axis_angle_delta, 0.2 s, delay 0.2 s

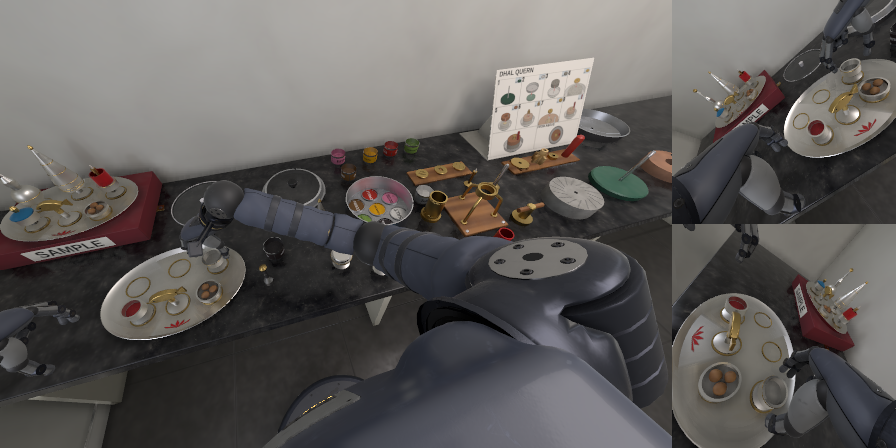R 565 36 65, 0 0 -100, 69 72 0, 62, tips 15 8 124, 24 85 125, 6 85 125, -10 40 64, -21 39 58. L 490 321 114, 0 0 -100, -94 35 0, 73, tips 15 -3 124, 24 -91 126, 7 -90 126, -10 -40 66, -21 -39 60. Base. Head -34 52. Camera 113 -42 605, 51 -35 -79, -56 -83 0

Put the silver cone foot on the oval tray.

right position: -0.7 -5.6 5.8; rotation: 0.02 0.00 -1.00 15.7; gripper: 6.3; thumb: 0.0 0.0 0.0; index: 0.0 0.0 0.0; middle: 0.0 0.0 0.0; ring: 0.0 0.0 0.2; little: 0.0 0.0 0.1
left position: 0.0 -0.3 0.0; gripper: 7.3; thumb: 0.0 0.0 0.0; index: 0.0 0.1 0.0; middle: 0.0 0.0 0.0; ring: 0.0 0.0 0.0; little: 0.0 0.0 -0.1
base: 0.0 0.0 0.0
